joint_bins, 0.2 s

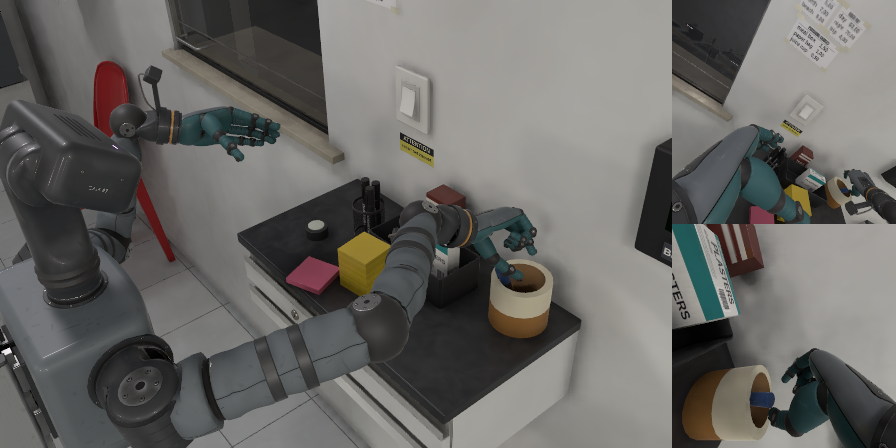R joints 101 25 -106 68 -138 56 -145, 691 -192 123, 39 -54 -75, 91 32 25, 24, tips 15 20 124, 15 75 125, 7 43 73, -10 40 66, -21 39 59. L joints 36 43 20 123 70 -88 82, 455 225 268, 41 -85 -33, -89 -45 5, 96, tips 15 12 123, 21 -106 124, 4 -106 125, -13 -107 122, -28 -104 102. Torso joints 791. Camera -57 -775 862, 45 68 -58, 80 -59 -7

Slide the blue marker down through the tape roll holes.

141 127 133 126 143 134 112 104 128 125 128 128 131 128 128 128 128 128 128 128 128 128 128 128 128 128 128 128 128 128 255 128 128 128 128 128 128 128 128 128 128 128 128 128 128 128 128
